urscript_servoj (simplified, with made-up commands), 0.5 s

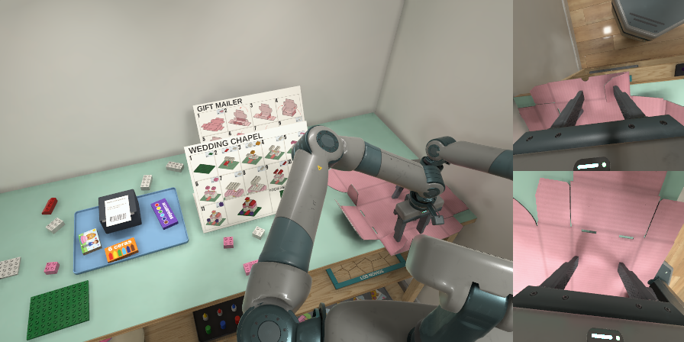R joints 100 26 -121 73 119 -65 -81, 705 -180 17, -9 17 -98, -90 -44 0, 96. L joints 103 -5 -114 86 101 -61 113, 568 -165 42, 8 -10 -99, -43 90 -12, 72. Torso joints 606. Base. Camera -167 222 987, 71 10 -70, 13 -99 -1
right: servoj([1.7433, 0.4603, -2.1167, 1.2709, 2.0819, -1.1371, -1.4054])
right: rq_move(64)
left: servoj([1.8026, -0.0916, -1.9867, 1.5015, 1.7677, -1.0603, 1.9680])
left: rq_move(112)
set_torso([0.606])
set_base([0.000, 0.000, 0.0000])

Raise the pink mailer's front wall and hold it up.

right: servoj([1.7269, 0.4621, -2.1171, 1.2705, 2.0842, -1.1230, -1.4047])
left: servoj([1.9662, -0.1142, -2.0798, 1.7573, 1.6438, -1.1088, 2.2463])
set_torso([0.605])
set_base([0.000, 0.000, -0.0002])
